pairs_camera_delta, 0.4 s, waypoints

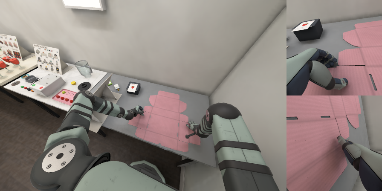R 389 290 743, 25 77 59, 9 -62 78, 26, tips 46 87 63, 21 121 80, 2 130 84, -15 122 82. L -6 144 843, 58 47 66, 19 71 -68, 48, tips 12 -9 104, 17 -69 105, 4 -69 105, -8 -71 102. Base. Head 22 50. Camera 1561, 0 -64 -77

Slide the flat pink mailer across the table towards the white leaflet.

R: position x=-48 y=+24 z=-18 rotation rx=-1.1 ry=-3.7 rz=-4.2 grip=-3 thumb thumb_x=+1 thumb_y=+0 thumb_z=+0 index index_x=+4 index_y=-3 index_z=+3 middle middle_x=+3 middle_y=-3 middle_z=+3 ring ring_x=+0 ring_y=+1 ring_z=-1 | L: position x=-50 y=+17 z=-9 rotation rx=-3.1 ry=-1.0 rz=-2.0 grip=-1 thumb thumb_x=+0 thumb_y=+0 thumb_z=+0 index index_x=+0 index_y=+0 index_z=+0 ring ring_x=-4 ring_y=+1 ring_z=+1 | base forward=+0 left=+0 turn_left=+0.0
